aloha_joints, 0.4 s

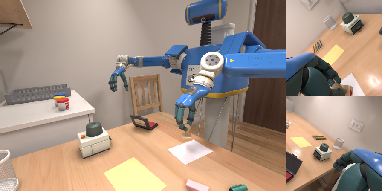R joints 60 76 -54 112 -90 41 -153, 573 -139 919, -2 38 -93, 87 45 17, 84, tips 15 -3 125, 21 96 125, 4 96 125. L joints 31 81 -31 130 53 -72 61, 505 282 839, 0 0 -100, -100 -6 0, 13, tips 16 -32 124, 22 -58 124, 4 -62 125. Torso joints 473. Camera 845 603 1052, -47 -85 -22, -87 49 -5
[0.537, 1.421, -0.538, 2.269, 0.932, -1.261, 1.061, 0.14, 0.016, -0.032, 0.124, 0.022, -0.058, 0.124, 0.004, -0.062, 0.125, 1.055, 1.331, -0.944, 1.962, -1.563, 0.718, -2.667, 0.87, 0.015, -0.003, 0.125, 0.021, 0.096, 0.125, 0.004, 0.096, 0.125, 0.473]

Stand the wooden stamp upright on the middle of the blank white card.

[0.475, 1.444, -0.538, 2.243, 0.905, -1.188, 1.042, 0.00, 0.016, -0.043, 0.121, 0.021, -0.052, 0.122, 0.005, -0.055, 0.122, 1.056, 1.331, -0.944, 1.963, -1.564, 0.719, -2.666, 0.87, 0.015, -0.002, 0.125, 0.021, 0.097, 0.125, 0.004, 0.097, 0.125, 0.473]
